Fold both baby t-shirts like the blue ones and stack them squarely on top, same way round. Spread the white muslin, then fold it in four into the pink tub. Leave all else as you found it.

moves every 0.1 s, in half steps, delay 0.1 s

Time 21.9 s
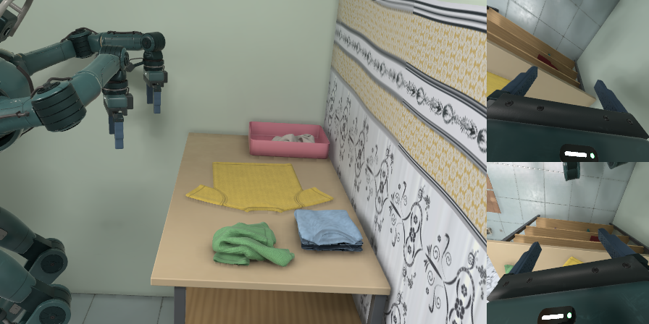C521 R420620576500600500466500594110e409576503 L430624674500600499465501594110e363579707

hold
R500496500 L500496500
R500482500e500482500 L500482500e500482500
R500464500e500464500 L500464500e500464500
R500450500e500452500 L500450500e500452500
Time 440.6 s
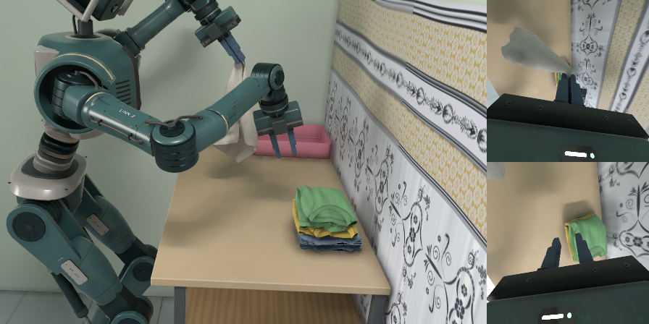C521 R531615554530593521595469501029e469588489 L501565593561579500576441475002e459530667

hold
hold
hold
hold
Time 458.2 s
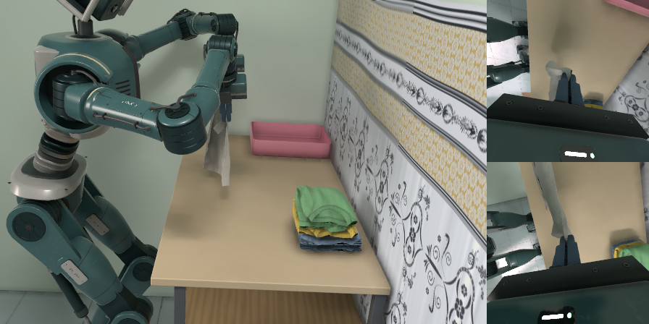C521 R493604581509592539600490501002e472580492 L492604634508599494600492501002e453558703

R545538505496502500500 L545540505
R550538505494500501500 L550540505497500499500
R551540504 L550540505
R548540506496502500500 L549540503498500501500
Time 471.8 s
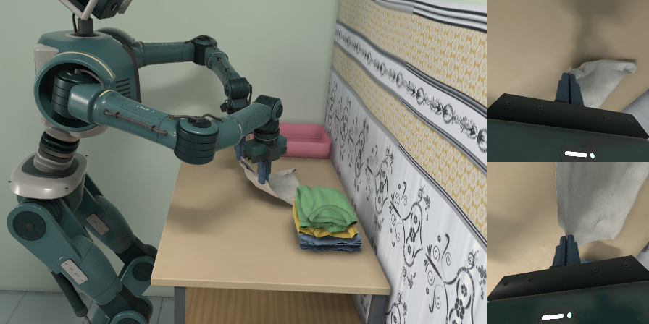C521 R520643575503599513582490557002e478590506 L505644620510599502596490527002e469574686

R505446509503508498500 L522446513502506499500
R504442510502508499500 L519442512501508497500e493468507
R501442509502506499500 L517442513501508497500e491466508
R500438507502508499500 L516440514501508497500
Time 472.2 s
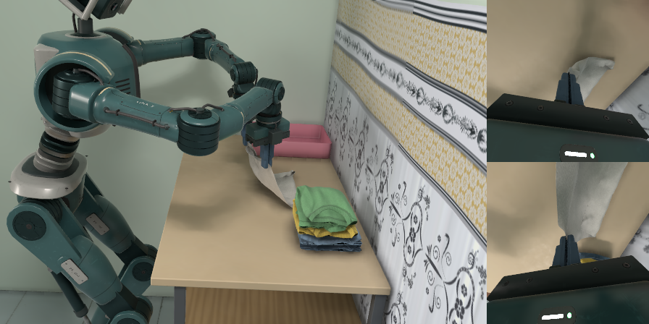C521 R521631577505599514585488552002e479585506 L509632622511599502597489522002e468569687

R500438507503508498500 L515438512501508497500
R499436510503508498500 L515436512501508497500
R499434510503508498500 L513434511501508497500
R499432510503508498500 L515432512501510497500
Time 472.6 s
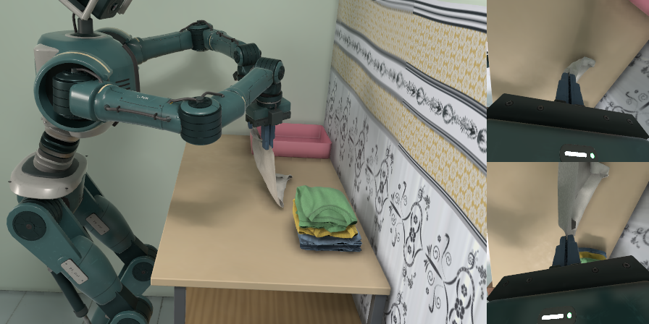C521 R521618579507598516587486547002e480580507 L512619625513599502598487516002e466563688

R498432508502508496500 L512432512502510499500
R499428510502510496500 L512430512501508497500e492466498
R497428511503510498500 L511428510501508497500
R496426512503508498500 L512424512501510497500
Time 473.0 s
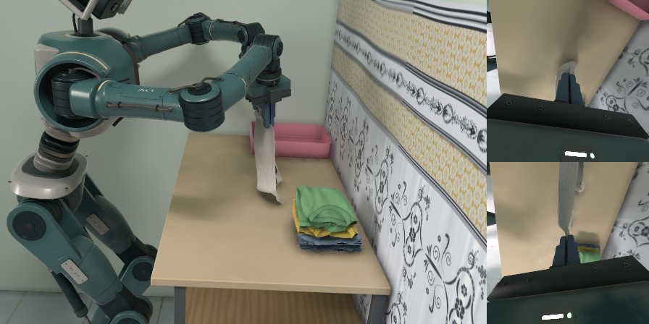C521 R521602581511598518590483540002e481571510 L515603628515599501598485509001e464555688

R493424511502508496500 L510424513501510497500
R493422511502508496500 L507424512501508497500
R495426510503508498500 L506426510501508497500
R495452508503506498500 L504452507
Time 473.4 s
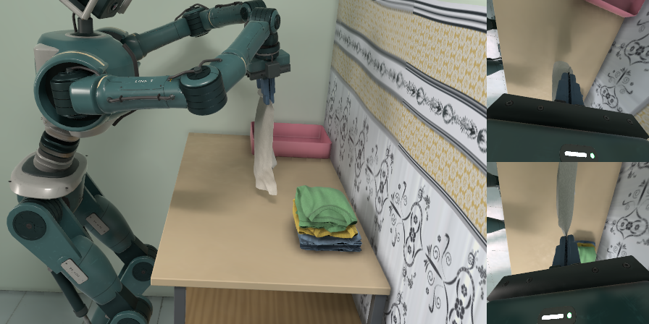C521 R520588583514597519592480535002e481565512 L517589630517599500598483503001e463551688

R499482503 L502482503
hold
hold
hold
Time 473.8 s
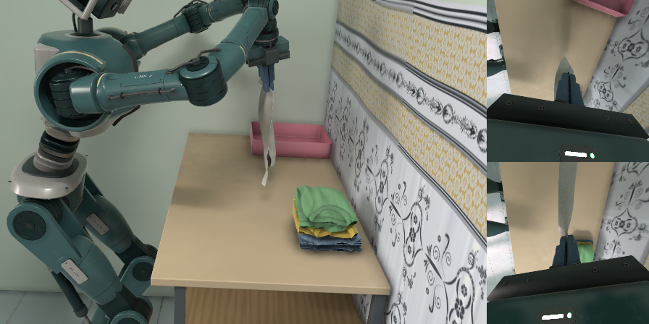C521 R519582584515597520592479532002e480561514 L518583631518598500598482501001e463549687

hold
hold
hold
hold
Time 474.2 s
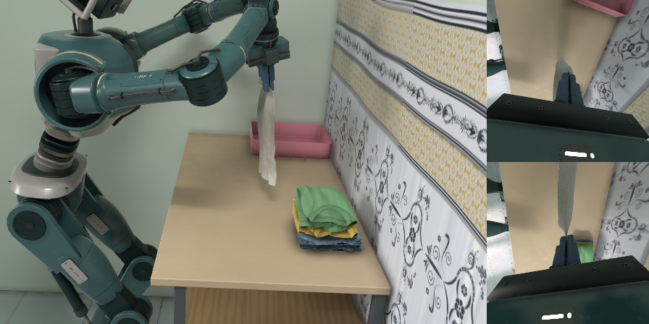C521 R519582584515597520592479532002e480561514 L518583631518598500598482501001e463549687

hold
hold
hold
hold
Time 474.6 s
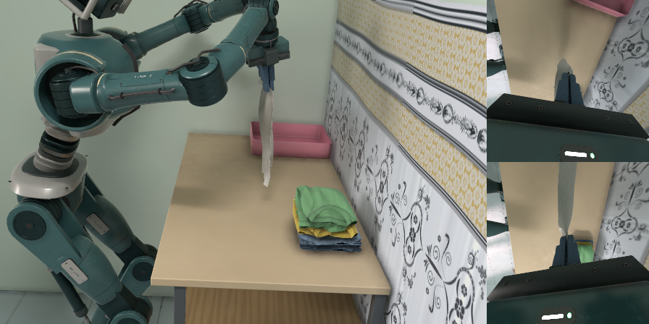C521 R519582584515597520592479532002e480561514 L518583631518598500598482501001e463549687

hold
hold
hold
hold
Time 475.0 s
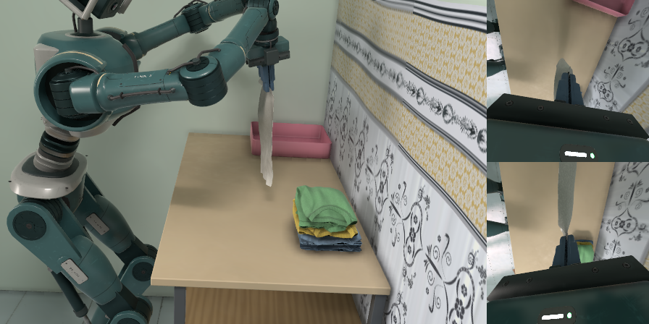C521 R519582584515597520592479532002e480561514 L518583631518598500598482501001e463549687

hold
hold
hold
hold
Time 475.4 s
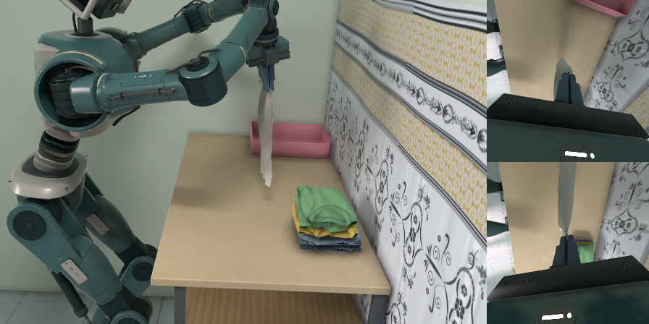C521 R519582584515597520592479532002e480561514 L518583631518598500598482501001e463549687

hold
hold
R505500501 L505500501
R531500509501500497500 L532502506501500497500e503494489
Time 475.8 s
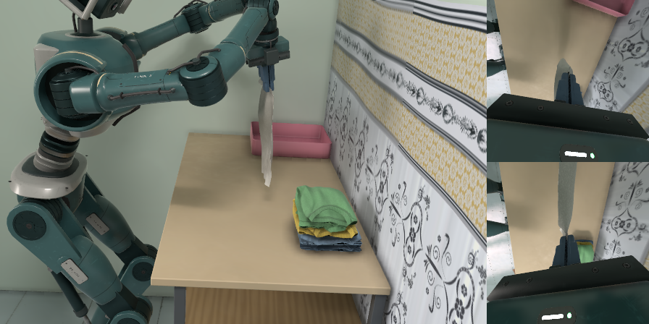C521 R519582584515597520592479532002e480561514 L518583631518598500598482501001e463549687

R560500517500500493500 L560502515499500494500
R572500522502500492500 L573504519499500491500
R569500521501500490500 L570506518499500491500
R563500518501502490500 L562506516501502490500
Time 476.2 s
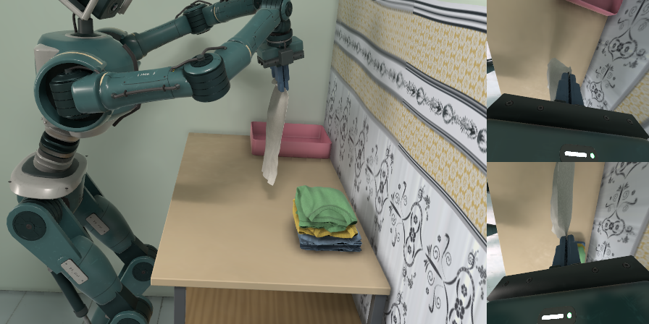C521 R531582588518596521591476532002e482561520 L530583634521598500598479502001e464549684

R556500515501502490500 L556508515501502490500
R551500514501500490500 L551510514501500490500
R543500513501500490500 L544512511500500493500
R535500511502502492500 L536512509499500491500
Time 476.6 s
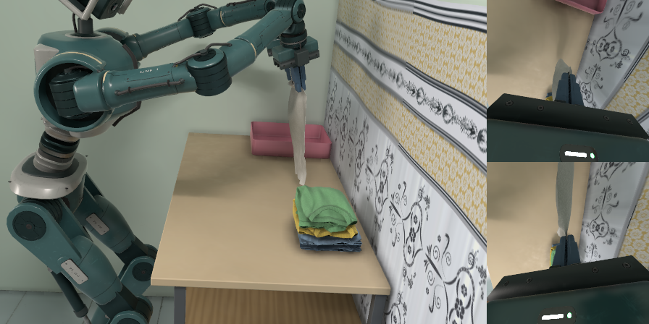C521 R542582591524595521590470532002e483559528 L541585637527596500596473501001e467552680

R529500508502502492500 L527514507499500491500
R520502506502500492500 L520514506501500490500
R512502504502500492500 L512514504500500493500
R503508501501500495500 L504518502500500496500
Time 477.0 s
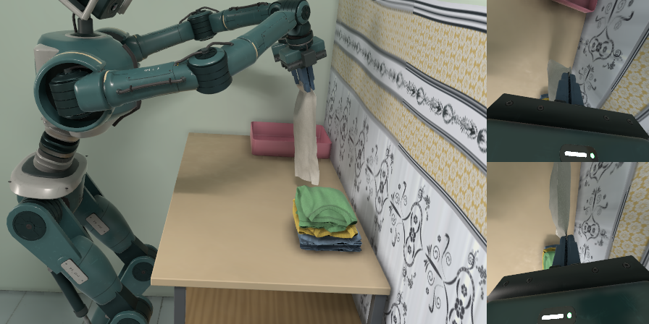C521 R548582592530593522588464531002e483559531 L546588639533594500594467501001e468554680

R497516499 L498522501e496504512
R495528499 L495528499
R493538500 L492532498
R492542498 L490536499
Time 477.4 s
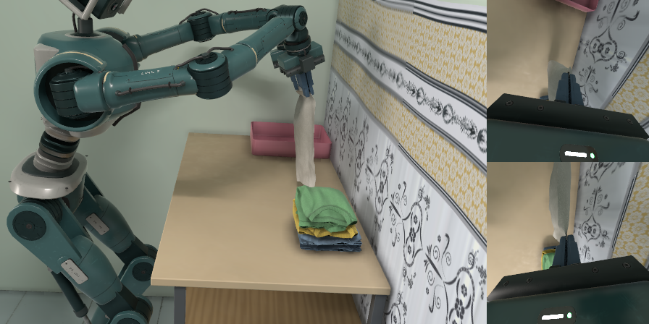C521 R547586592532592522587463531002e483561529 L546593639534594500594466501001e468555682

R490544499 L488536500
R483544499 L484538500502500499500
R479544496 L479538501
R474544495 L473540498502498499500
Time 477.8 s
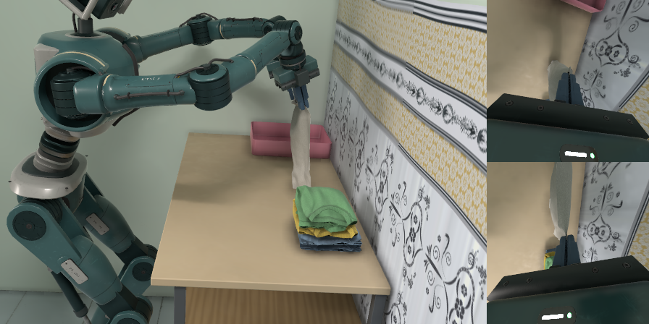C521 R544595592532592522587462531002e484567524 L543601639534594501594466501001e467559685

R466546495501500497500 L467542497
R460548496 L460544496502500499500e487508524
R455548495 L455542495502500499500
R451548493 L449542494502500499500
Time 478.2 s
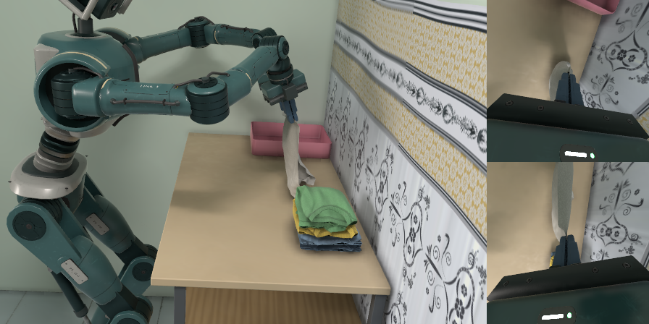C521 R537605591533592522587461531002e483572517 L536610638535594502594465501001e465561690

R448548492 L447546495502500499500
R446552493500500500500 L446548493
R442552493502500499500 L444548492502498499500
R444550492 L444546492502498499500
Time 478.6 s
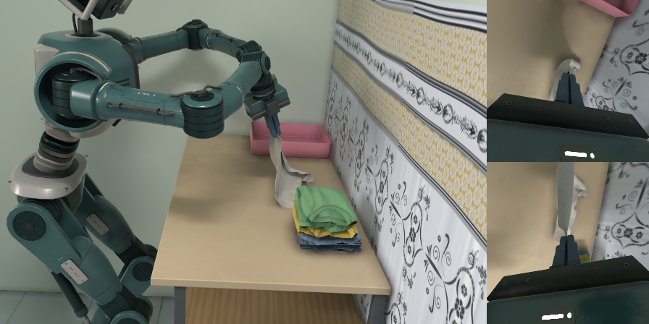C521 R526616590533591523587461531002e481578510 L524619636536593503593464501001e462564696

R444550492 L445544494503500498500
R446548493499500498500 L446544496e491510512
R449546494 L447544495502500499500e494508509
R451546493 L450542495502498499500
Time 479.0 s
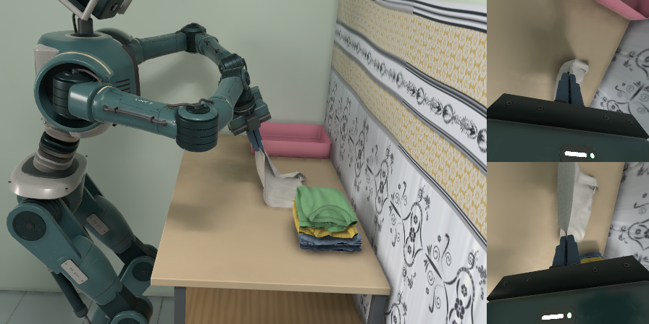C521 R514626588535591523586459530002e478583504 L513629635537593505593463501001e460567699

R452546494 L452540494502498499500
R452544494 L453540496503498498500
R452544494502500499500 L452542494
R452544494 L452542494503500498500
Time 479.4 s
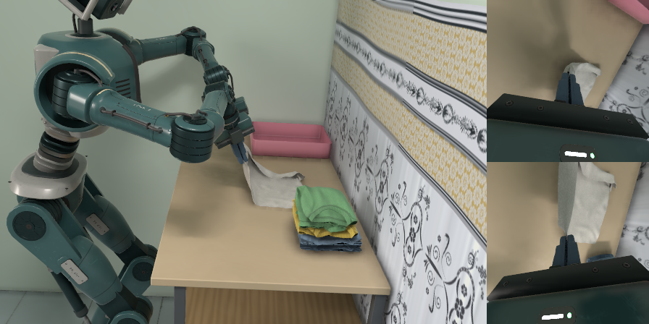C521 R504635587535591523586459530002e476588501 L503637634539592507592461501001e459570700

R454544493 L452540494
R452542494 L452538494502498499500
R450542495499500498500 L450538495502498499500
R452540494 L452538494503500498500
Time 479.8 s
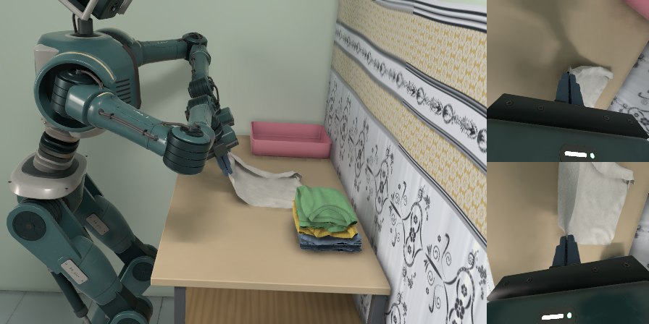C521 R494644586535590524586459530002e474594498 L492645633540591509592460501001e460575700

R455538495 L456536497503500498500
R471524494 L471524499
R489510497e499500498
L499500498
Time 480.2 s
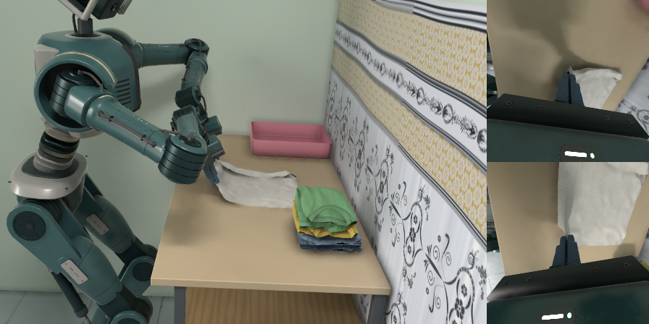C521 R486650585536590524586458530002e472599498 L485651632541591510591459501001e461580698

hold
hold
hold
R500500500502500499510 L500500500500500500510
R500500500502500499507 L500500500500500500507
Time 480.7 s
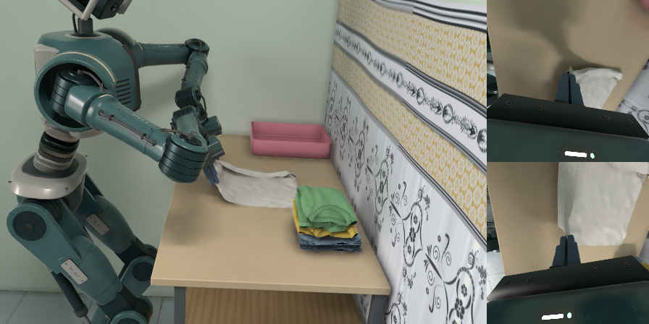C521 R486650585536590524586458530002e472598497 L485651632540591510591459501001e461580698

R498500501500500500500
hold
R500500500500500500507 L498500501500500500507
R499500498
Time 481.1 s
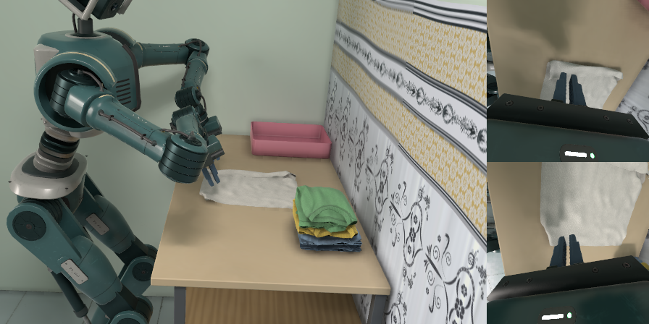C521 R486650585536590524585458530008e472598497 L485651632540591510591459501007e461580698

R497500499500500500512 L497500499500500500511
R496500500 L497500499
R496500500500500500507 L496500500500500500507
R496500498 L496500500
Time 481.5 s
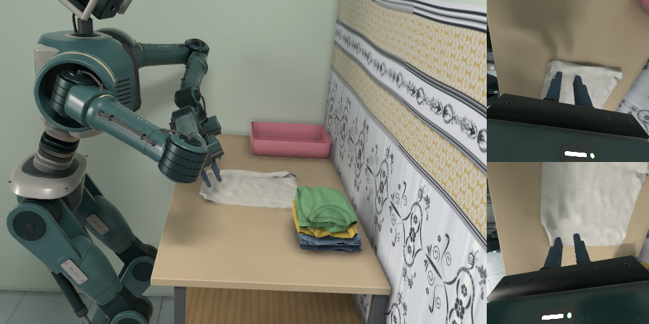C521 R486650585536590524585458530023e472598497 L484651632540591510591459501023e461580698

R493496497498502501500 L494498501
R488490496499504503500 L488492503501500502500
R484482496498504504500 L483482503500500504500e499482503
R483476492498504504500 L485474502500500504500
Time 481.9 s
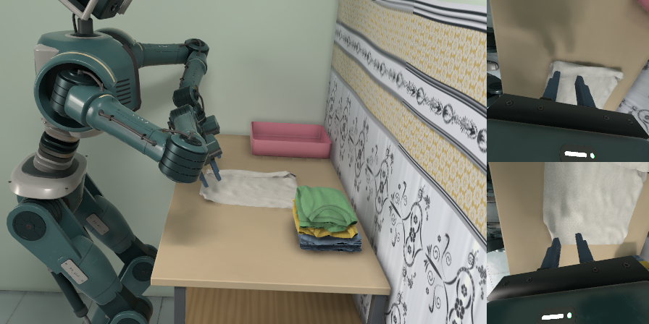C521 R484649584536590523586459529030e472598497 L483651632540591510592460501030e461580699

R488470488498506508500 L490470504500500507500
R497468483497508511500 L499470505500500512500
R505468481497510514500 L510468508500500516500
R509468473497512514500 L518466510500500516500
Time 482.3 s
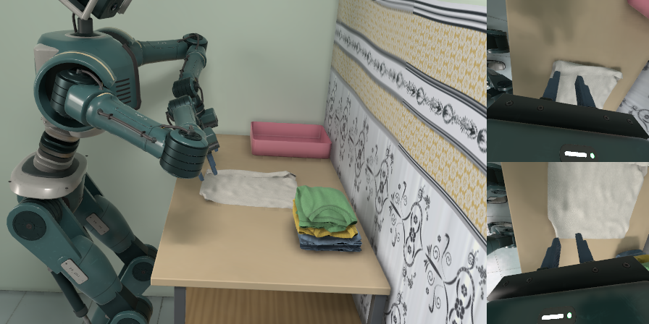C521 R482643581531593520590465525030e473594496 L481644633534594510594466501030e459574700

R517466466497512514500 L525464510500500516500
R523464460497510514500 L532462511500500516500
R521470466497508511500 L531468509499500514500
R510484482 L515484505
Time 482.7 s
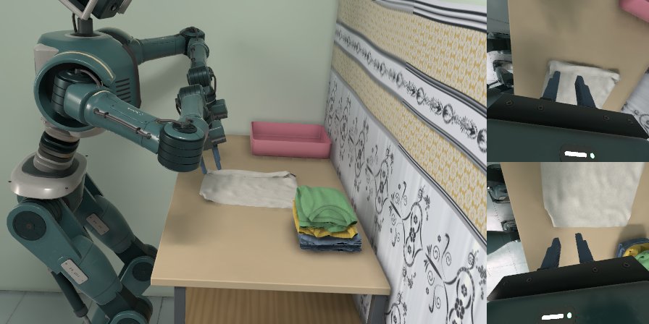C521 R485637575524596516594473519030e471590492 L486637635524597510597476500030e458570701

L504496502
hold
hold
hold
hold
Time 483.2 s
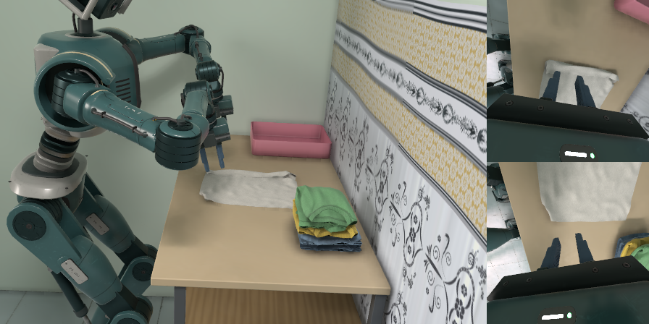C521 R486635573522596515595476518030e470588491 L488635636520597510598479501030e457569702

R499502503 L499502498
hold
R500502500
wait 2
R497500502502516503500 L529500487503514501500
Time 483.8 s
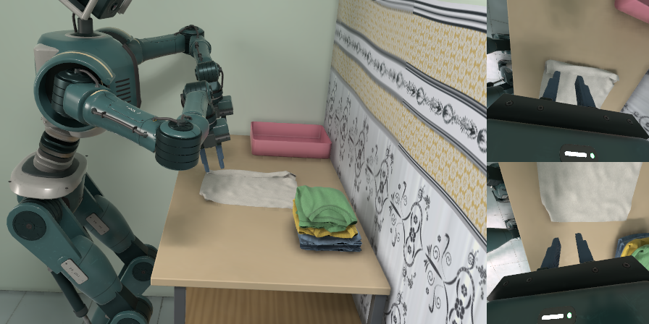C521 R486635573522596515595476518030e470589491 L488635635520597510598479501030e458569702

R494500501505532504500 L557500474505528501500
R493502500505538504500 L571500466507536500500
R493504500507538503500 L567498464507536500500
R492504502507538503500 L564498463507536500500e532494452
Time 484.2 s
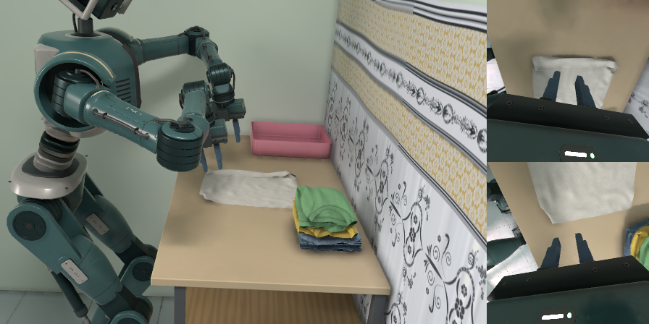C521 R485635573522597513597478497030e471590492 L499635630522597510596480481030e462569696

R492504502506538506500 L564500463507536500500e528492454
R493504504506538506500 L560500463507536500500
R496506505507538503500 L557498463507536500500
R496506505507538503500 L554498462507538500500
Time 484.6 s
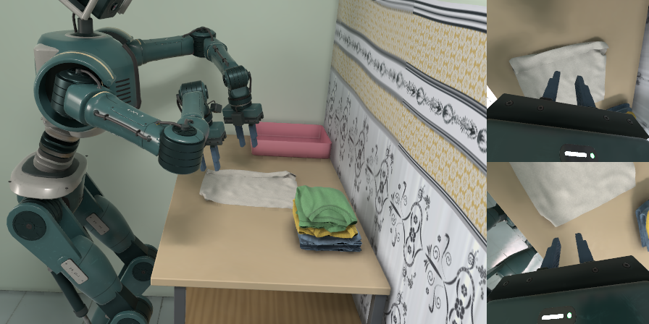C521 R483636574523597511593482469030e472592494 L512635623523597509588483455030e468568686

R495506503505536504500 L550500463507536500500
R496506505505538504500 L546500460507536500500
R498508504507538503500e504508510 L543500459505536501500
R499508505508538505500e504506510 L540500459505538501500
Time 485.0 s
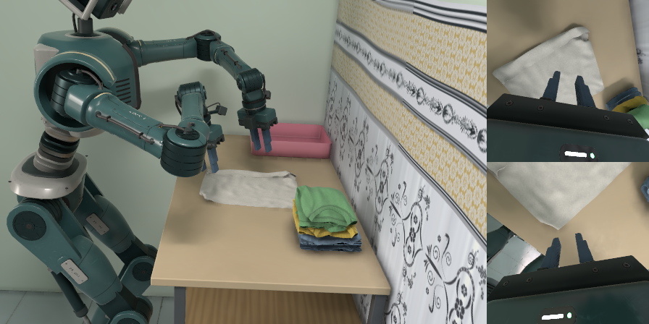C521 R482637575523597509582486444030e473594496 L522635615525597508573487433030e473569677

R499508505506538506500 L536500459507536500500
R499508505505536504500 L533500459507532500500
R499510505507534503500 L531504458505530501500
R500512507507534503500 L529510456504530500500
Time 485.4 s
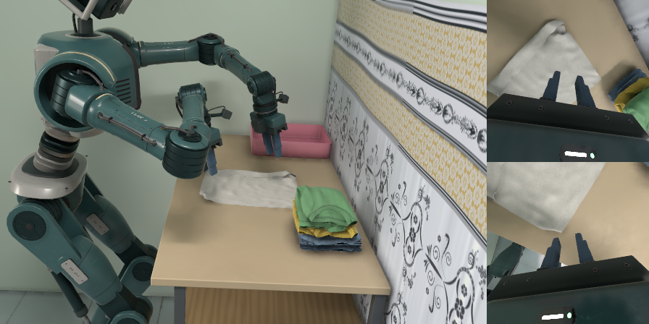C521 R482639576522597507564491424030e473596498 L530636606525597506554491417030e476571667

R501514509505534504500 L527514456504528500500
R501516509505534504500 L527518456504528500500
R501518509505534504500 L525522457505528501500
R501518509507534503500 L521528454505528501500e504514441
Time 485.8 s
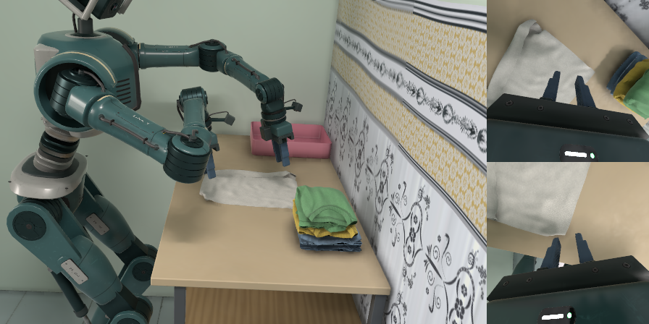C521 R482642578521598505543496410030e474599501 L535639597525597504536495407030e478574656

R502520511507536503500 L522528451504528500500
R502520511505534504500 L520530452504528500500
R502522511505534504500 L517532452504528500500
R503522512507534503500 L513534452506528499500
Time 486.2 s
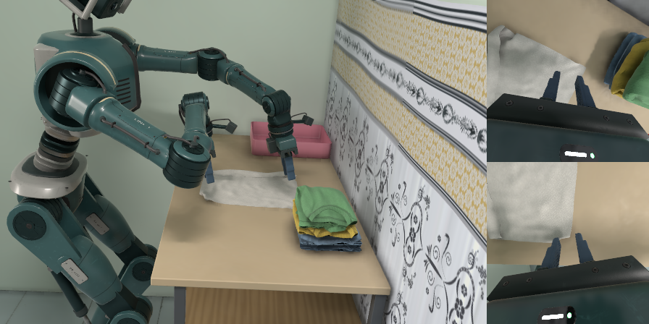C521 R483646580520598504520500402030e474604504 L540645587525597503516498401030e478578644

R502522511507532503500 L509532453506526499500
R502514508504520502500 L505522469503518501500
L503506489
R501500502500502500500
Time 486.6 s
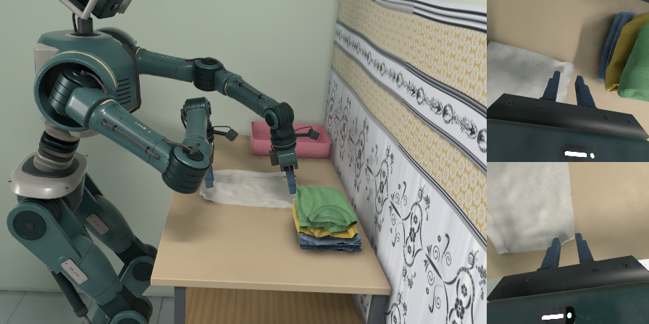C521 R483650582519598504501504400030e473608506 L541650580525597502501502400030e477583632

hold
hold
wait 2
R502508499 L502510499
R503518498 L502520499
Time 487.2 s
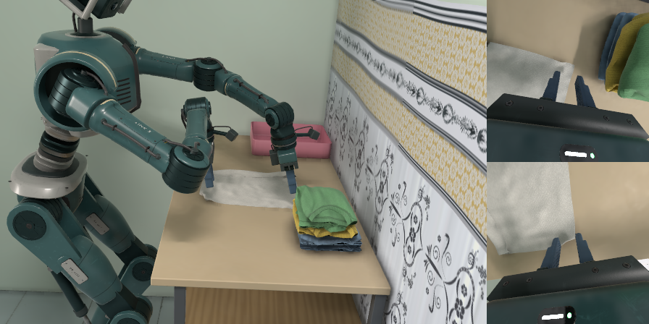C521 R483650582519598504501504400030e473608506 L541650580525597501501501400030e477583632

R503528498 L503530498
R504532500 L504534500
R504534500 L504536500
R504532500 L504534500
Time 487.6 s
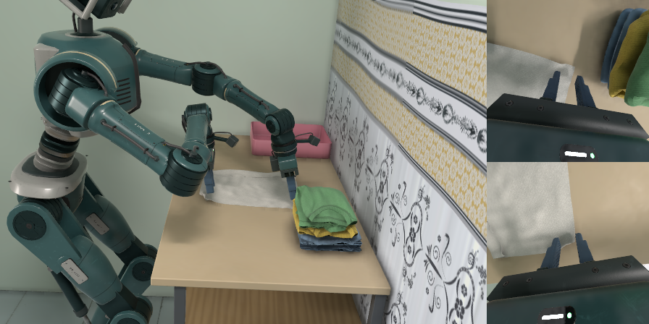C521 R484655582519598504501504400030e472610506 L542656579525597501501501400030e476587630

R504530500 L503530498
R504524500 L502526499
R503514501
L500504500
